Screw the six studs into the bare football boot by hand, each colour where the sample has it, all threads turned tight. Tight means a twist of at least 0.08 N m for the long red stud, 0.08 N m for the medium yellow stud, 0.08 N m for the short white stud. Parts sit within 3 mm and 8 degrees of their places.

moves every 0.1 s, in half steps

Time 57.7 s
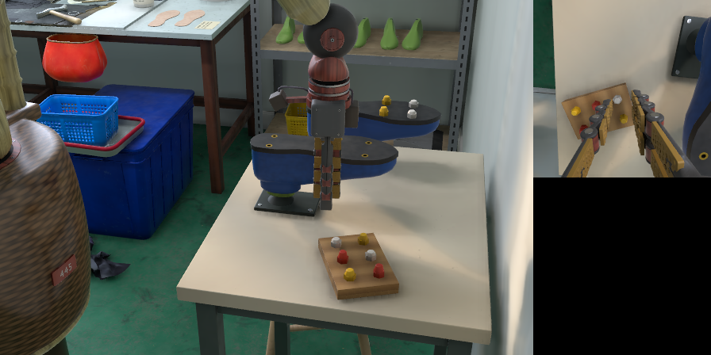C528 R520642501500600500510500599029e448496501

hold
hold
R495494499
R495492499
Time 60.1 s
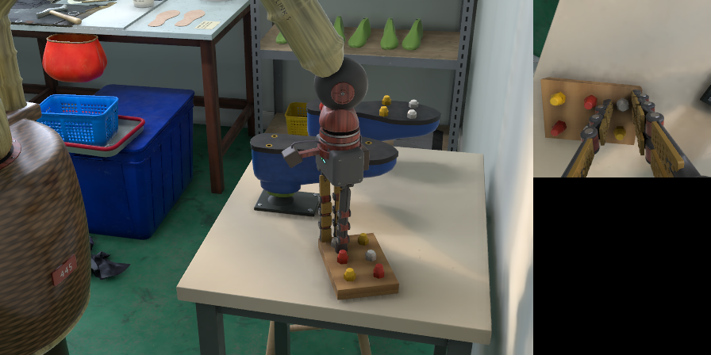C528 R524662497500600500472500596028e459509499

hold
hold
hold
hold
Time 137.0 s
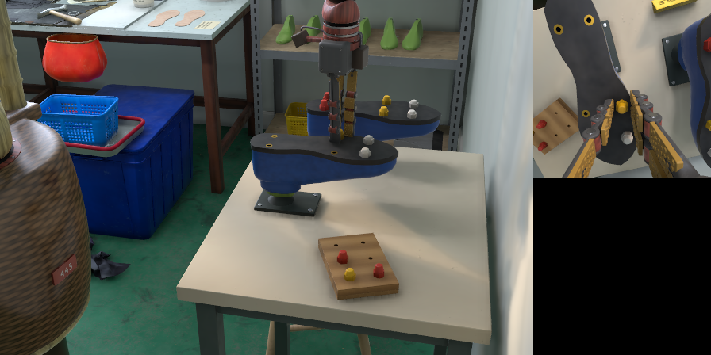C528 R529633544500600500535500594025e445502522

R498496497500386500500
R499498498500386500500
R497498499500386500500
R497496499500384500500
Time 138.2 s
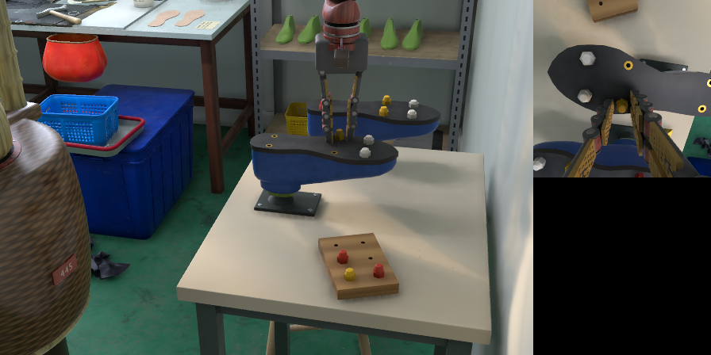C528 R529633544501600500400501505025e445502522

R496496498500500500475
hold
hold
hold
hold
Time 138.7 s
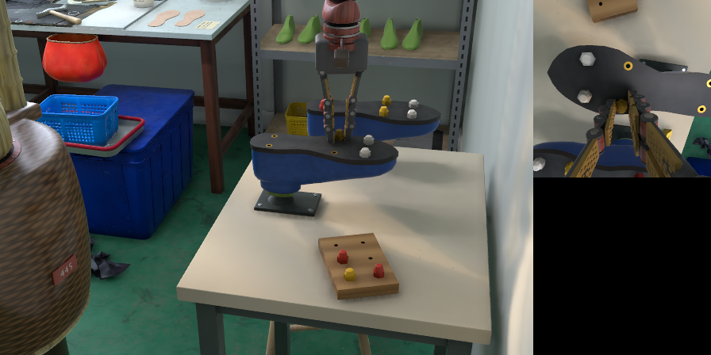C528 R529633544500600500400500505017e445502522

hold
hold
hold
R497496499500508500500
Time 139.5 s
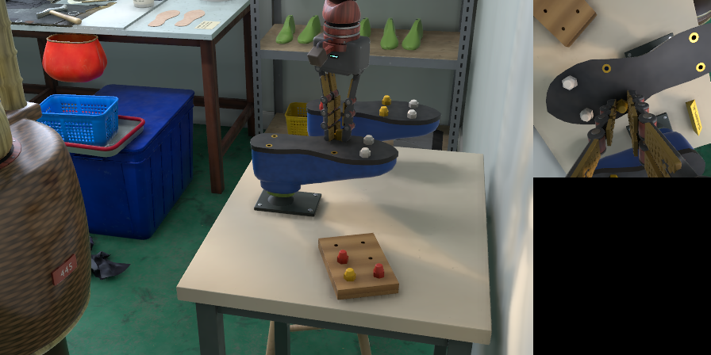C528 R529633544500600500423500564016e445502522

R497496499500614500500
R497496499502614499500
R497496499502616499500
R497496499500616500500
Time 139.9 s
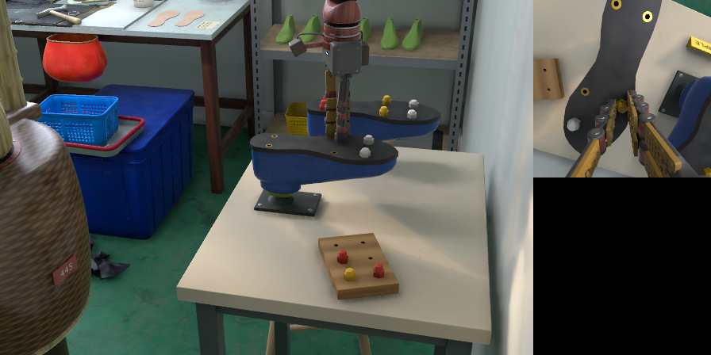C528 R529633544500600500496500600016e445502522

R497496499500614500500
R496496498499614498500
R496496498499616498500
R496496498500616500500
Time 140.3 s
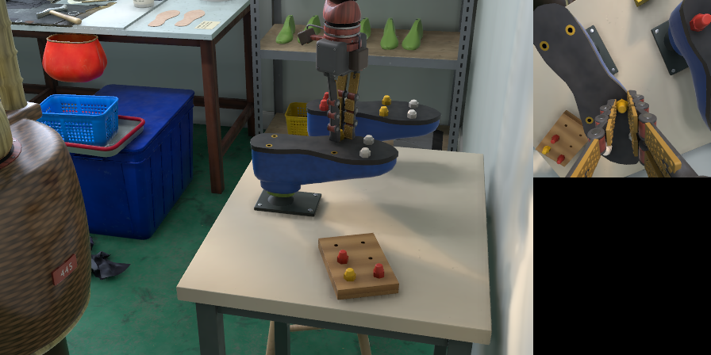C528 R529633544500600500572500570016e445502522

R496498498500614500500
R496498498500614500500
R496498498500616500500
R496498498499616498500
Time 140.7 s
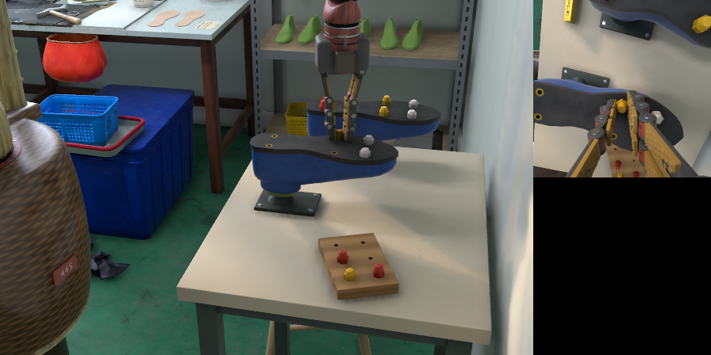C528 R529633544500600500600500493016e445502522

R496498498499614498500
R496498498500614500500
R496498498500616500500
R496498498500608500500
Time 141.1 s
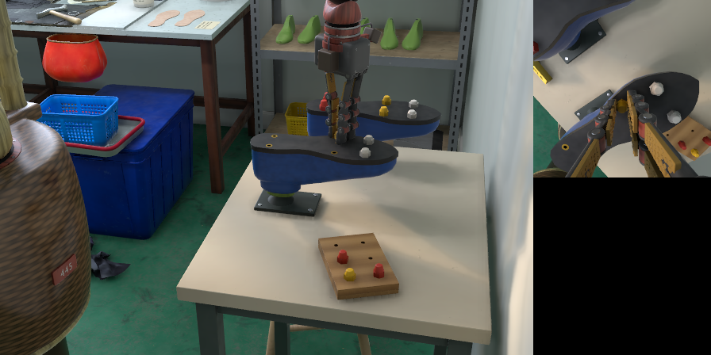C528 R529633544500600500562500422016e445502522

R495498499500568500500
R495498499500526500500
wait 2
R495498499500498500510
R496498498500498500509
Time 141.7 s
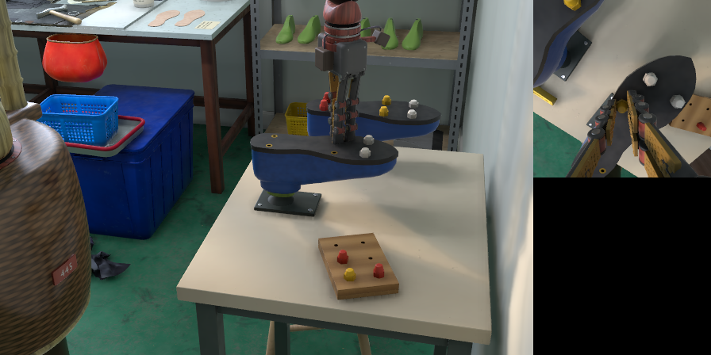C528 R529633544500600500545500411016e445502522

hold
hold
hold
hold
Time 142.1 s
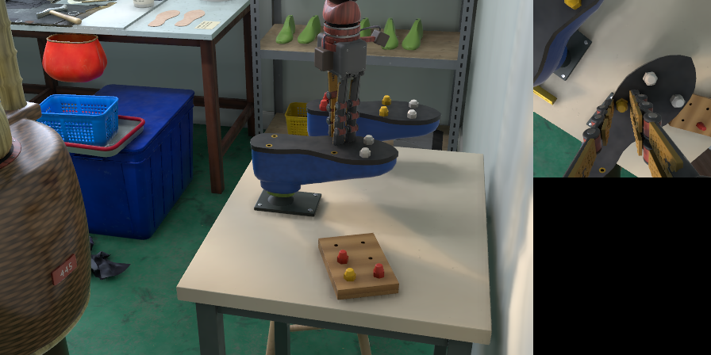C528 R529633544500600500545500411025e445502522

R497498499500492500500
R497498499500454500500
R497498499500410500500
R498498501500388500500
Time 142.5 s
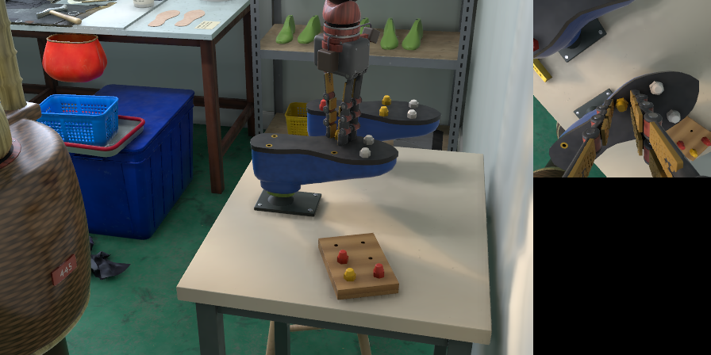C528 R529633544500600500578500437025e445502522

R498498501500384500500
R497498499500384500500
R495498496500384500500
R496498498500384500500
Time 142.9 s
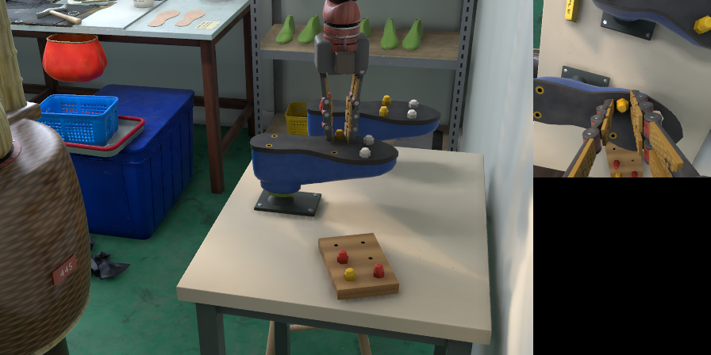C528 R529633544500600500599500516025e445502522

R497498499500386500500
R497498499500386500500
R497498499500384500500
R497498499500384500500
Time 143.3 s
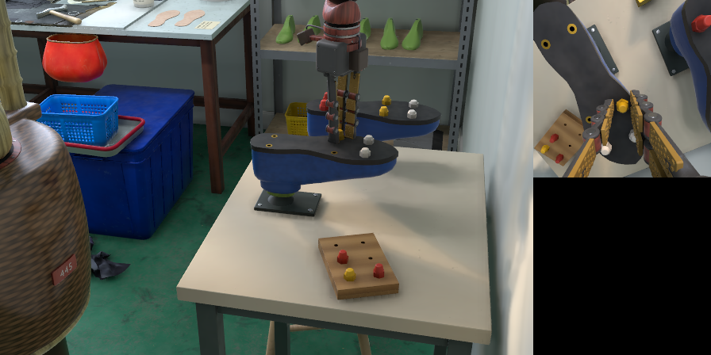C528 R529633544500600500554500584025e445502522

R497498499500386500500
R497498499500386500500
R497498499500384500500
R499498498500384500500
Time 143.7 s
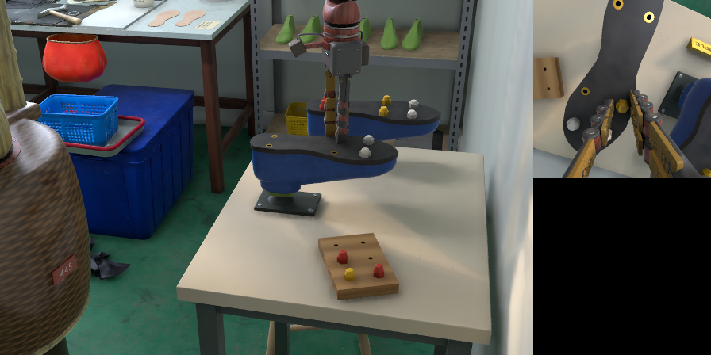C528 R529633544500600500474500596025e445503522

R497498499500384500500
R496498498500386500500
R497498499500386500500
R497498499500384500500
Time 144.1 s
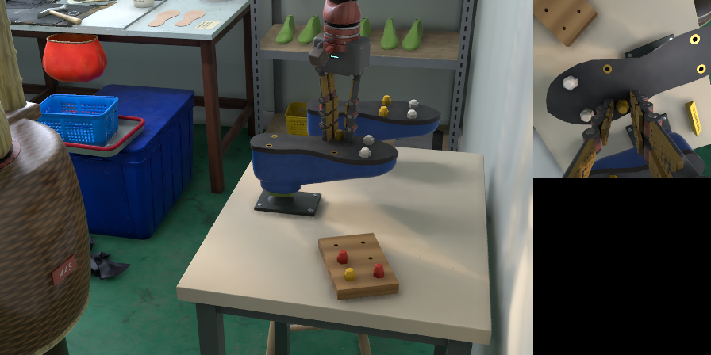C528 R529633544500600500411500545025e445503522

R497498499500392500500
R497498499500432500500
R496498498500474500500
R496498500
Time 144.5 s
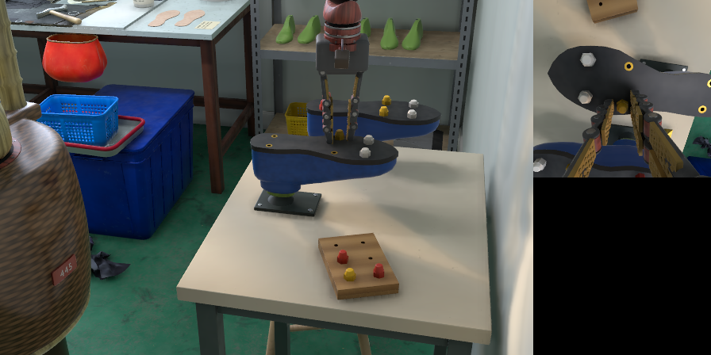C528 R529633544500600500400500505025e445503522

hold
R496498500500500500490
R497498499500500500490
R497498499500502500490
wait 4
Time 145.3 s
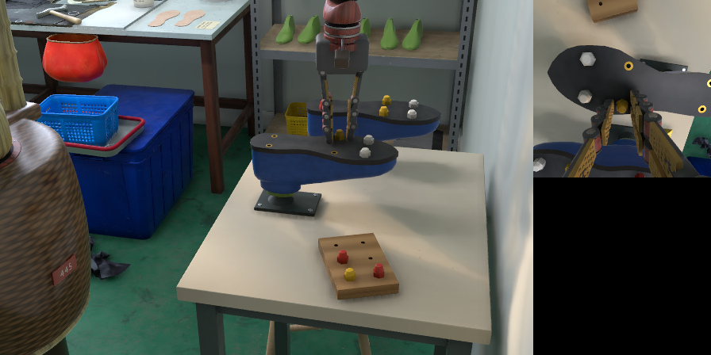C528 R529633544500600500400500505025e445503522

hold
hold
R496498498500500500479
hold
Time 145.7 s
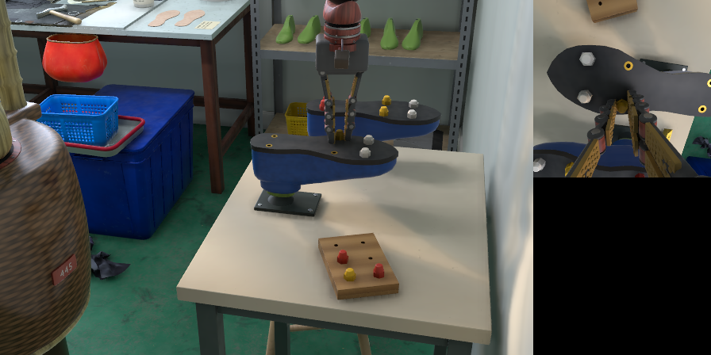C528 R529633544500600500400500505016e445503522

hold
R496496498500508500500
R496496498500548500500
R496496498500590500500
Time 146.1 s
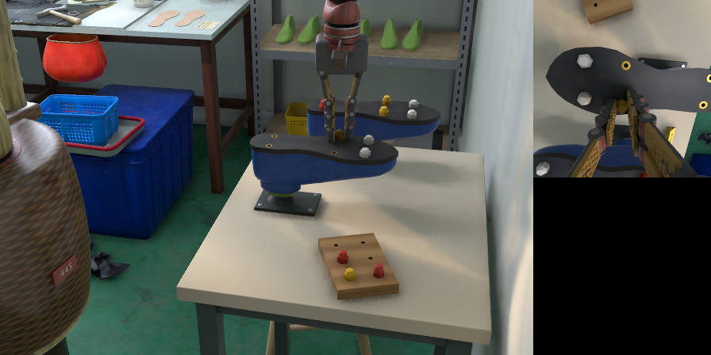C528 R529633544500600500402500519016e445503522

R495496499500610500500
R495496499500614500500
R495496499500616500500
R495496499500616500500
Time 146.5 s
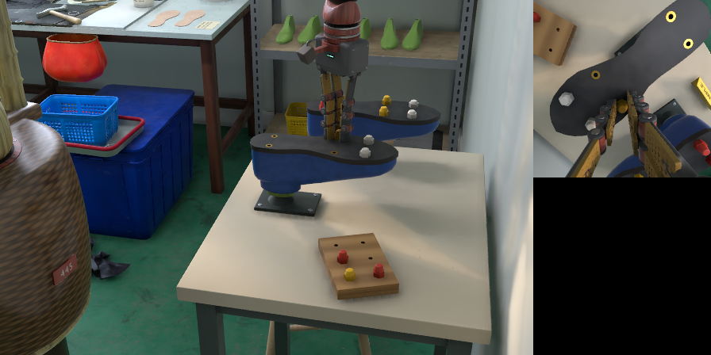C528 R529633544500600500446500584016e445502522

R496496500500616500500
R496496500500616500500
R496496500500616500500
R496496500500616500500
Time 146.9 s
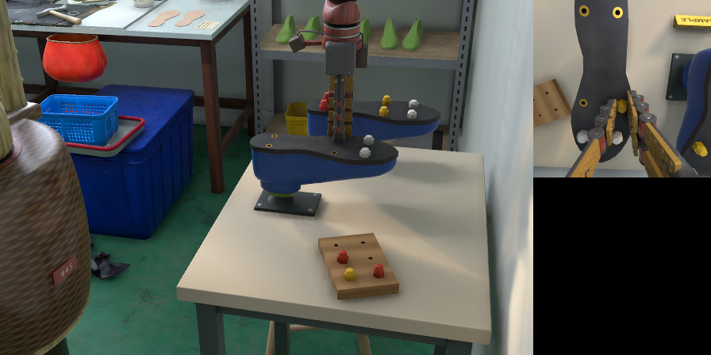C528 R529633544500600500526500596016e445502522

R496496500500616500500
R496496500500616500500
R496496500500616500500
R496496500500616500500
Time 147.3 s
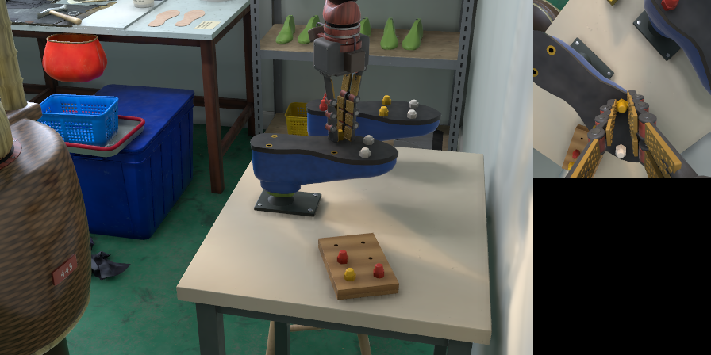C528 R529633544500600500589500545016e445503522

R497496499500616500500
R497496499500616500500
R497496499500616500500
R497496499500618500500
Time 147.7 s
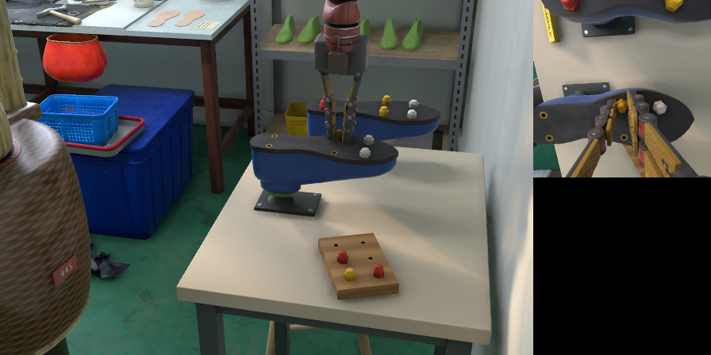C528 R529633544500600500593500464016e445503522

R497496499500618500500
R497496499500608500500
R497496499500570500500
hold
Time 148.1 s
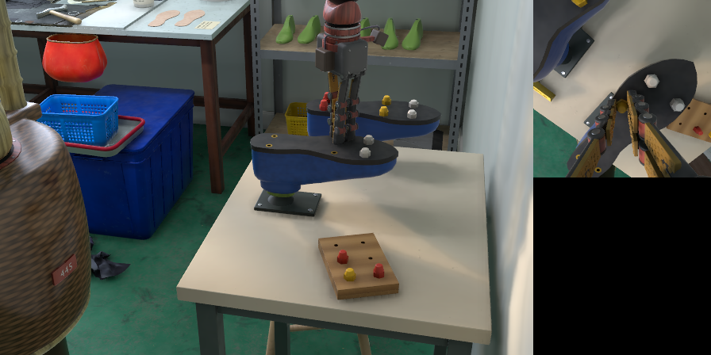C528 R529633544500600500547500412016e445503522

hold
hold
R497496499500500500510
R497496499500500500509
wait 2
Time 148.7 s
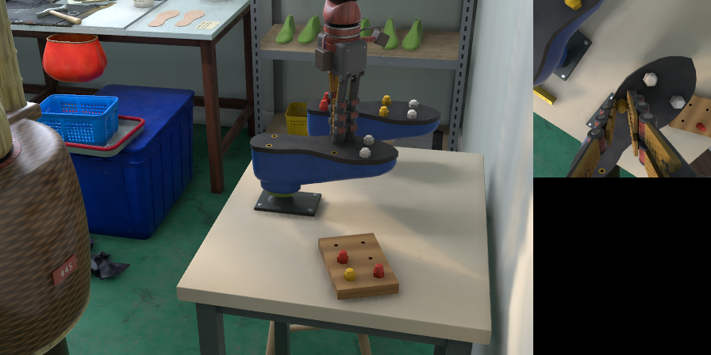C528 R529633544500600500545500411018e445503522

hold
hold
R497498499500476500500
R497498499500434500500
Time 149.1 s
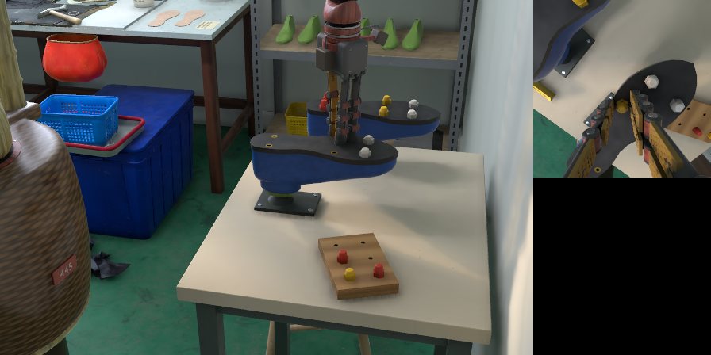C528 R529633544500600500556500417025e445503522

R496498500500402500500
R495498499500390500500
R495498499500390500500
R496498498500390500500
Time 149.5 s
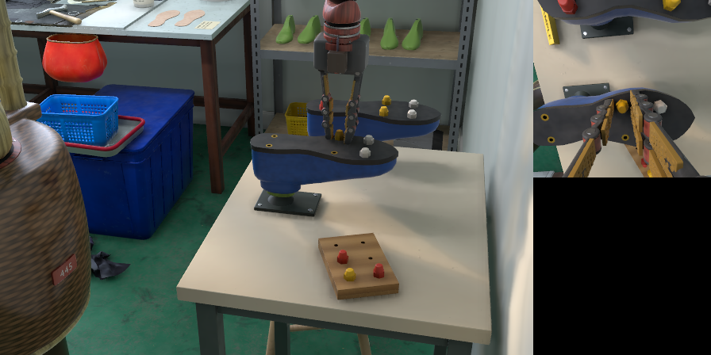C528 R529633544500600500598500481025e445503522

R496498498500390500500
R496498498500388500500
R496498498500388500500
R496498498500390500500
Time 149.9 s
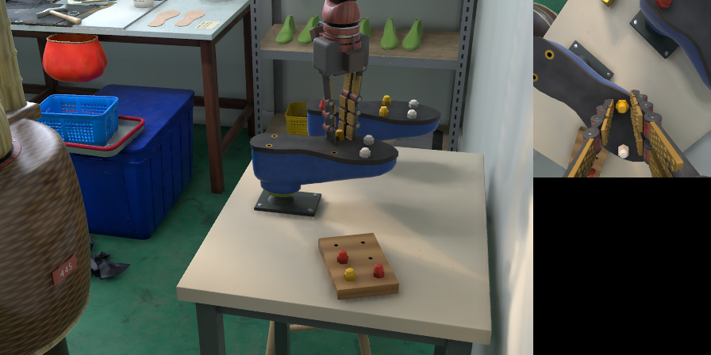C528 R529633544500600500581500558025e445503522

R496498498500390500500
R497498499500388500500
R497498499500388500500
R497498499500390500500
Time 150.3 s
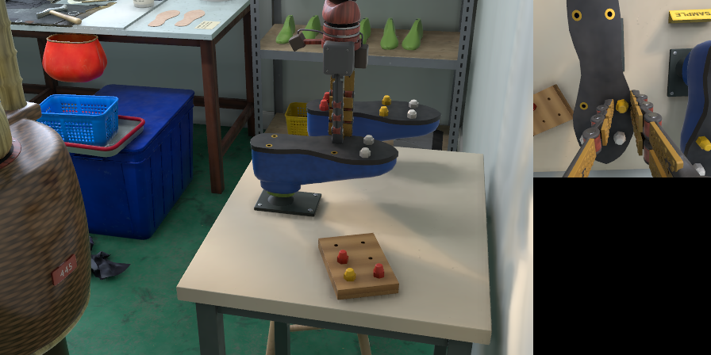C528 R529633544500600500514500599025e445503522

R496498498500390500500
R499498498500388500500
R499498498500388500500
R497498499500390500500
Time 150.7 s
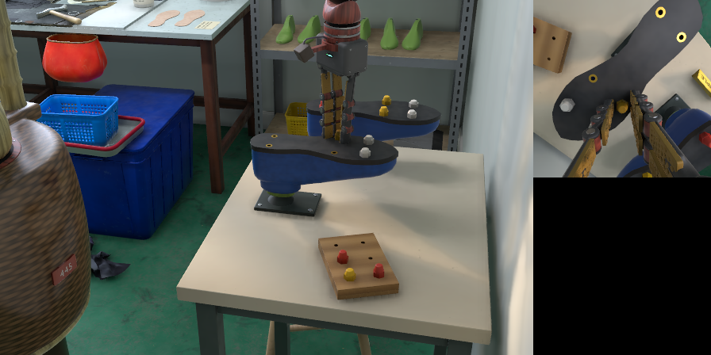C528 R529633544500600500438500579025e445503522

R497498499500390500500
R497498499500390500500
R497498499500388500500
R497498499500388500500
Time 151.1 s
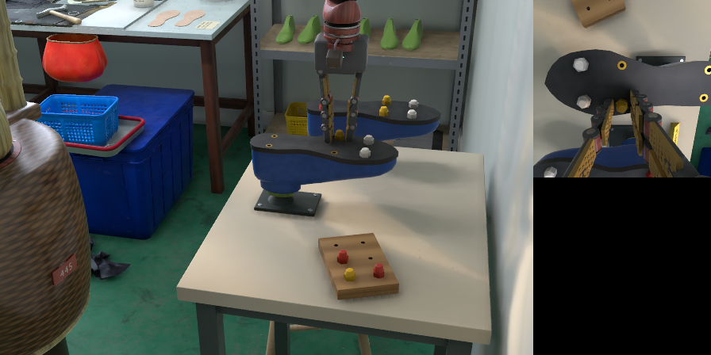C528 R529633544500600500400500510025e445503522

R497498499500390500500
R497498499500390500500
R497498499500388500500
R497498499500388500500
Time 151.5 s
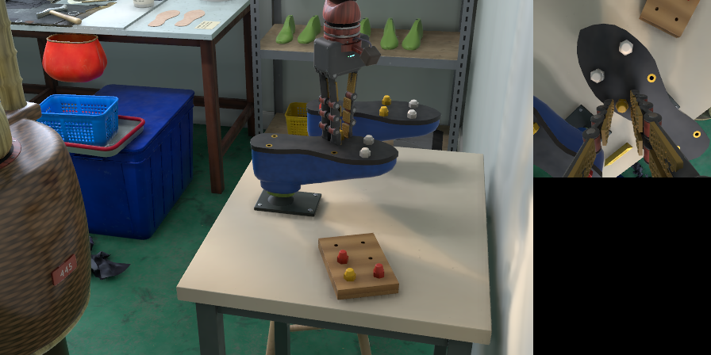C528 R529633544500600500424500435025e445503522

R497498499500414500500
R496498498500456500500
hold
hold
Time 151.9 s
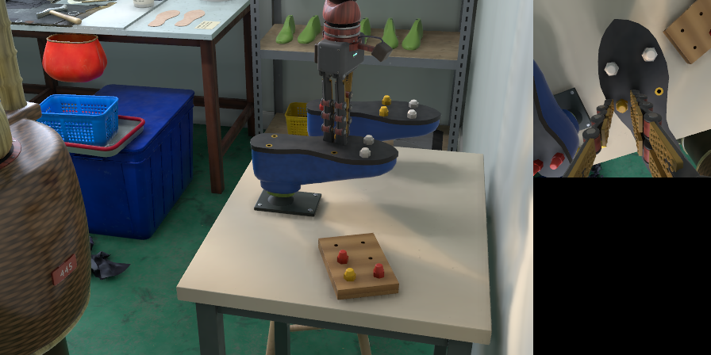C528 R529633544500600500446500416025e445503522

hold
R496498500500502500490
R496498500500502500490
R496498500500500500490
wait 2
R496498498500502500476
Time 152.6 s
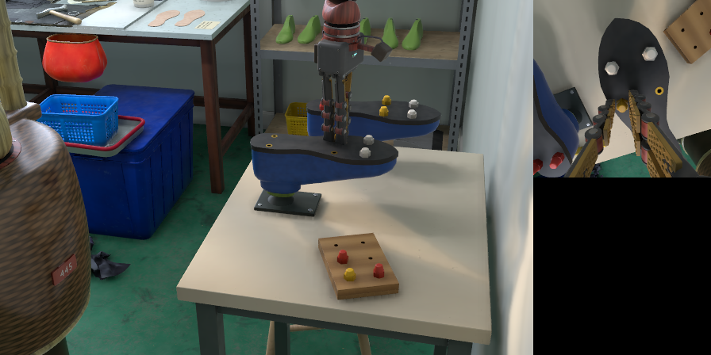C528 R529633544500600500447500415017e445503522

hold
hold
hold
hold
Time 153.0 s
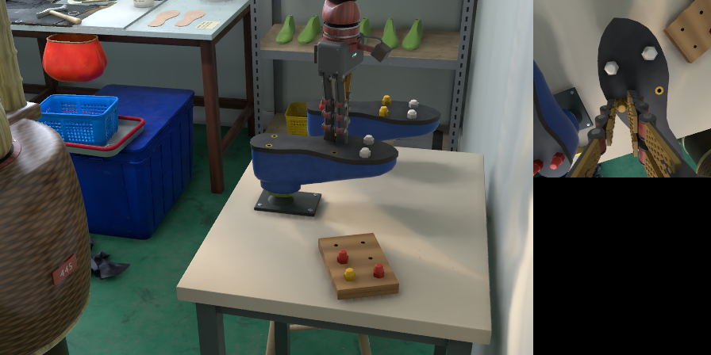C528 R529633544500600500446500416016e445503522

R499496498500526500500
R499496498500570500500
R498496497500602500500
R498496497500614500500
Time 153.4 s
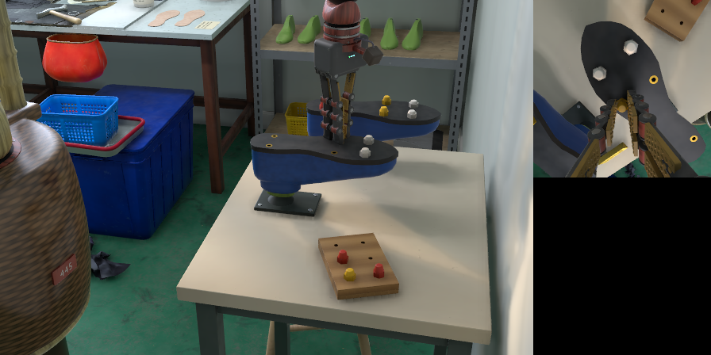C528 R529633544500600500416500445016e445503522

R496496498500616500500
R496496498500616500500
R496496498500616500500
R496496498500616500500
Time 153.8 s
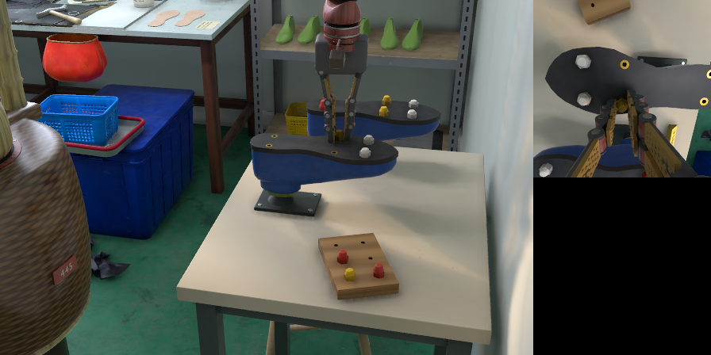C528 R529633544500600500403500525016e445503522

R496496498500616500500
R495496496500618500500
R495496496500618500500
R495496499500616500500
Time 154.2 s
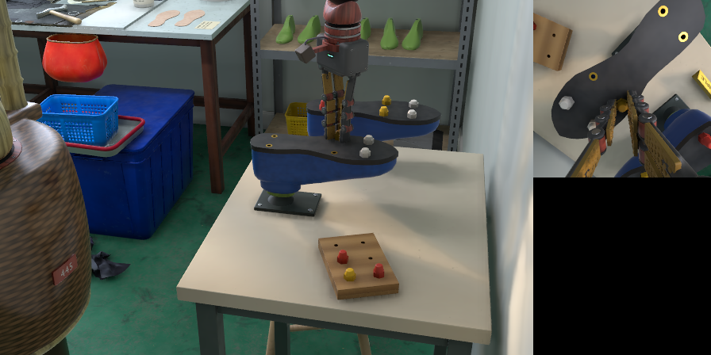C528 R529633544500600500454500589016e445503522

R495496499500616500500
R495496499500616500500
R495496499500618500500
R495496499500618500500
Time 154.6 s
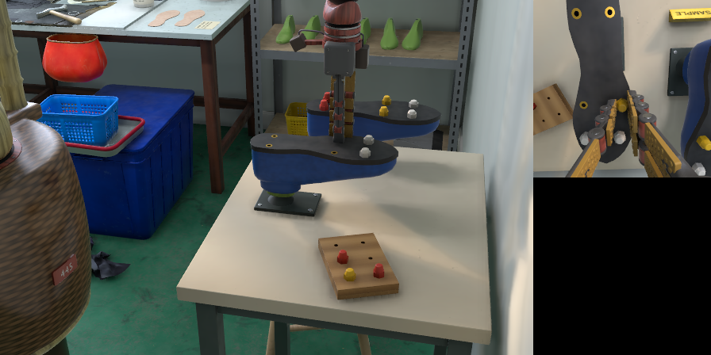C528 R529633544500600500534500594016e445503522

R495496499500616500500
R496496500500616500500
R496496500500616500500
R496496500500616500500
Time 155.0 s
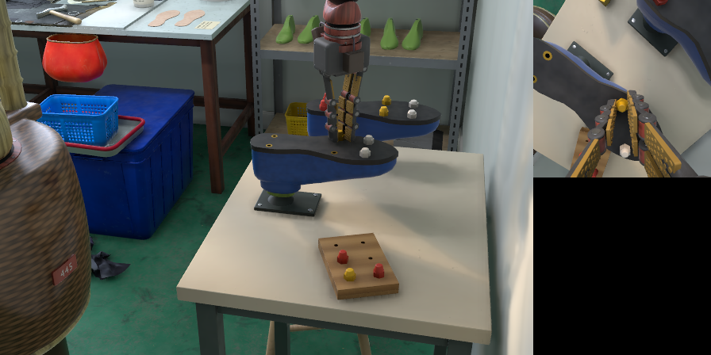C528 R529633544500600500593500537016e445503522

R496496500500616500500
R496496500500616500500
R497496502500606500500
R498496501500588500500
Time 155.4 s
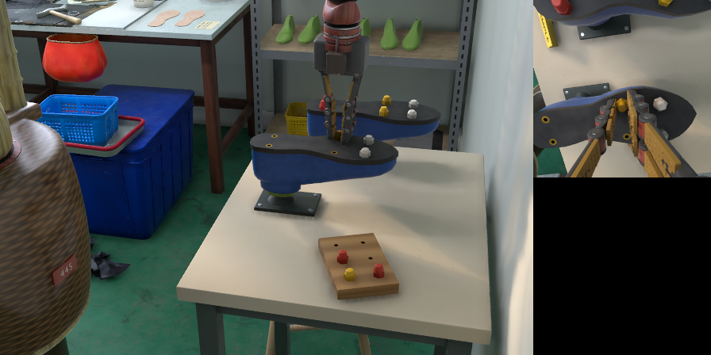C528 R529633544500600500591500459016e445503522

R498496501500574500500
R498496501500570500500
R497496499500554500500
R499496498500528500500
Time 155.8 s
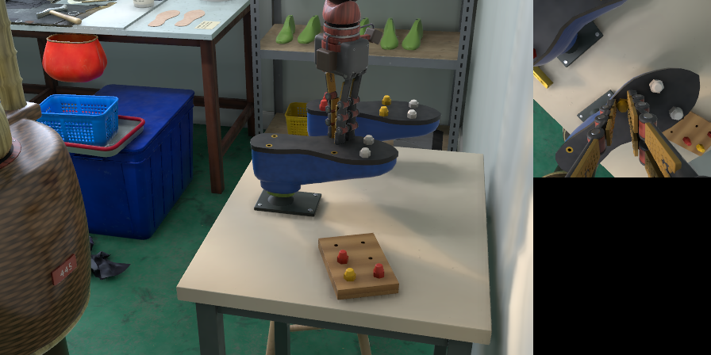C528 R529633544500600500562500422016e445503522

Re512500504
hold
hold
hold
R499496498500502500513
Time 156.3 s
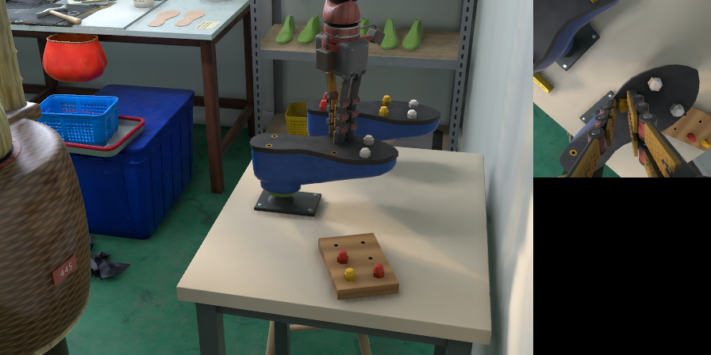C528 R529633544500600500559500420016e445503522

hold
hold
hold
hold
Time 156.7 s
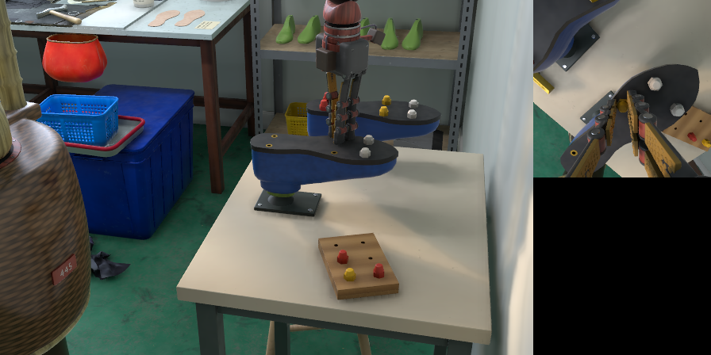C528 R529633544500600500559500419018e446503522

hold
hold
hold
R496494498
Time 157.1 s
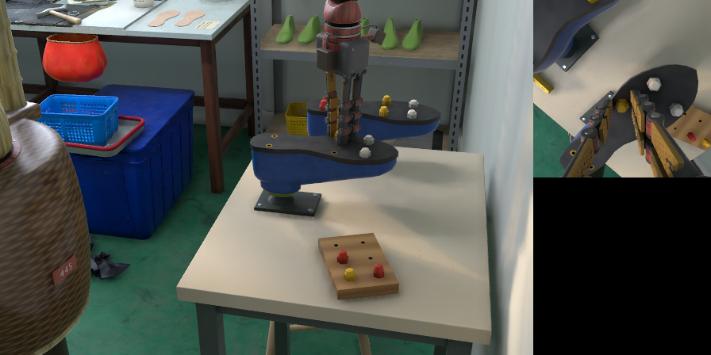C528 R529633544500600500559500419029e446503522

R496484498
R497470495
R497454490
R495454468499494498500
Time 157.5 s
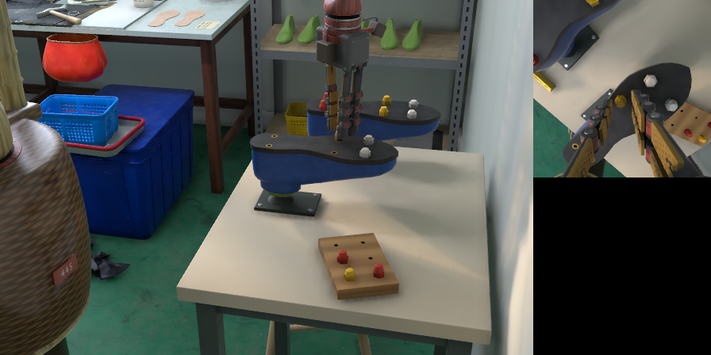C528 R529628543500600500559500419029e443500521

R496460439500480500500
R495476414500458500500
R497490402500436500500
R496502400500424500500
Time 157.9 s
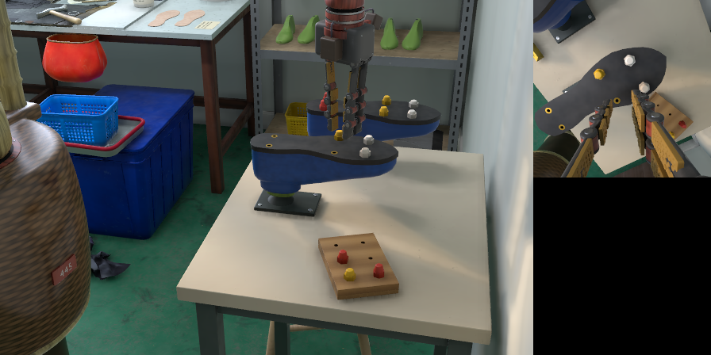C528 R529623527501600500579499439029e441496513

R494512401500420500500
R495524403500418500500
R494534405498416501500
R495544410497414499500
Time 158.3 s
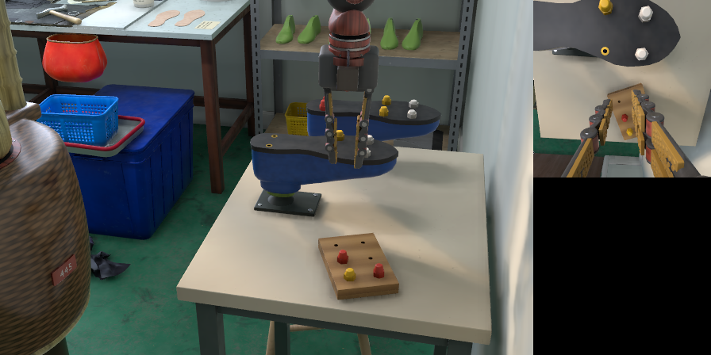C528 R528628507500600501600500494029e442497504

R495552414499414498500
R494558417500414500500
R495558419499414498500
R497552425499414498500
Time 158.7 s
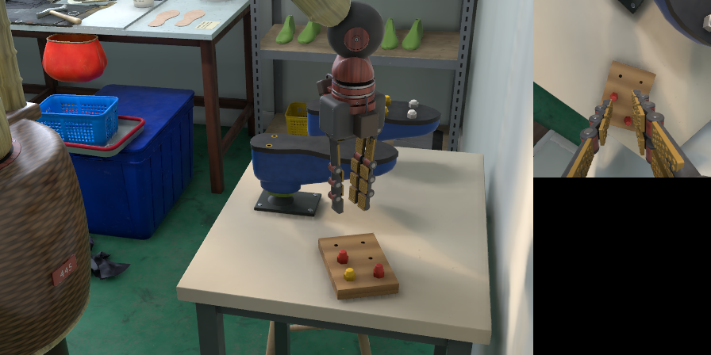C528 R528641489500600501585500553029e447503495

R495548433499412498500
R497540444497410499500
R495532454497408499500
R497520467499418498500
